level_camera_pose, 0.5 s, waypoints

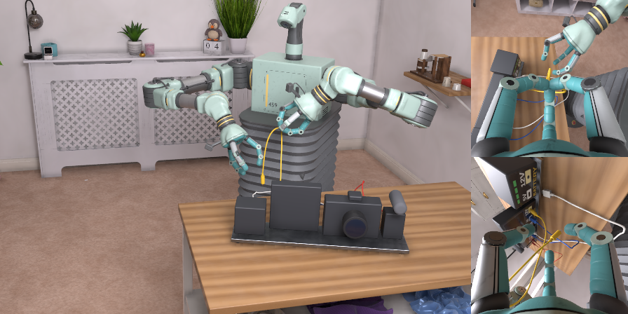R 57 705 1720, 46 74 -48, 36 34 87, 55, tips 0 -35 146, 31 18 147, -31 18 146. L 154 564 1690, -70 71 7, -42 -50 75, 0, tips 0 8 133, 6 -4 133, -7 -4 133. Base. Camera 854, 1 36 93, 100 -2 0
R514676680546574452536534587055t500500500i500500500m500500500 L538641673430571507458450575000t500500500i500500500m500500500 B500500500

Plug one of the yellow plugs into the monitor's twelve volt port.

R514677680546575452536534587056t500499500 L538641672430571507458450575001t500488491i484510486m516509486
